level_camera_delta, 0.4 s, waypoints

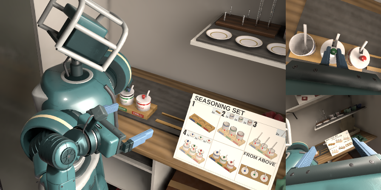R -10 519 680, 68 15 72, 71 11 -69, 110. L -47 970 1539, 27 83 49, 88 -1 -47, 18. Base. Camera 1089, 2 55 84, 100 -4 0

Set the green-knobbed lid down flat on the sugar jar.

R500500500 L499511500500500500494 B500500500
